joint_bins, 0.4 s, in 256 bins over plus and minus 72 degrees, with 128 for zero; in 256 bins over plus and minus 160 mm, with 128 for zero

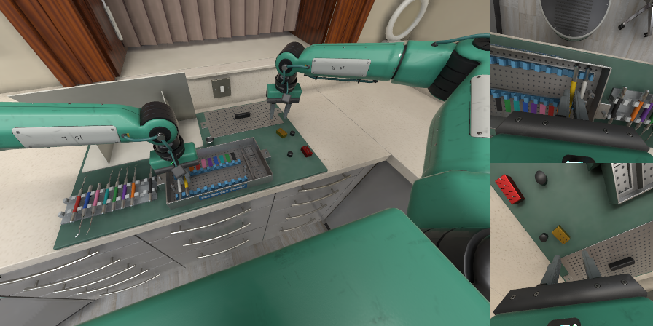R joints 109 52 -113 97 -86 77 -121, 635 -331 92, 12 -3 -99, 27 96 0, 42. L joints 104 27 -106 116 -83 75 -94, 471 53 58, -1 0 -100, 1 100 0, 8. Torso joints 616. Base. Camera 128 -25 502, 60 -20 -77, -31 -95 0

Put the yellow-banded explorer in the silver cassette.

128 128 128 128 128 128 128 98 128 128 128 128 128 128 128 0 128 128 128 128
